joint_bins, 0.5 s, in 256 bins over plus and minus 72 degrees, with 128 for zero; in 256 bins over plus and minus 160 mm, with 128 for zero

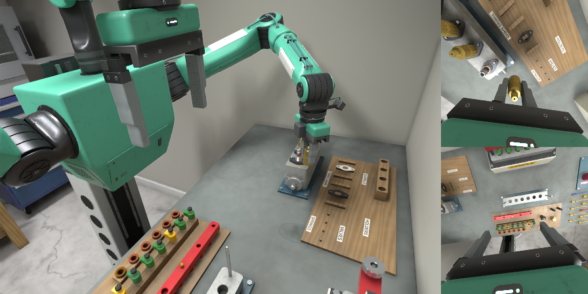R joints 144 40 -110 104 133 -97 59, 465 -187 474, 0 0 -100, 0 -100 0, 110. L joints 117 46 -123 108 104 -72 95, 561 247 174, 0 -1 -100, 65 -76 0, 28. Torso joints 631. Base. Camera 674 -411 592, -47 73 -50, 87 49 -9

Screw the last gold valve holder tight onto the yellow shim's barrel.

128 128 128 128 128 128 128 255 136 142 128 136 128 119 199 45 128 128 128 128
